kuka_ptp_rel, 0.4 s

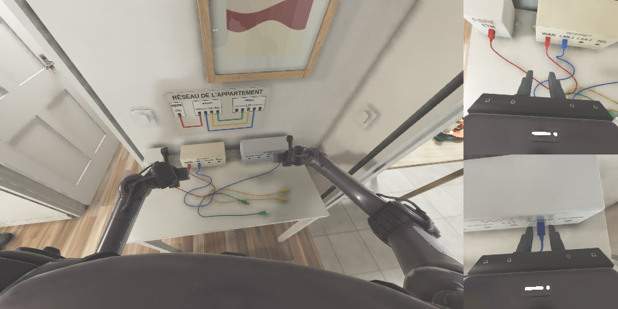R joints 42 34 -58 66 -30 -29 70, 665 -210 47, 57 12 -81, 21 -98 0, 30. L joints -13 20 4 123 -48 -76 70, 451 263 146, 48 12 -87, 25 -97 0, 30. Torso joints 855. Base. Head 5 52. Camera 130 6 739, 61 5 -79, 9 -100 0

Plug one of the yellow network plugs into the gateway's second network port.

R: PTP_REL {A1 -0.03, A2 6.84, A3 0.26, A4 11.44, A5 -6.40, A6 -3.03, A7 3.90}
L: PTP_REL {A1 0.07, A2 -0.35, A3 0.23, A4 0.05, A5 -0.27, A6 -0.19, A7 -0.14}
SET_torso({t1 -0.8})
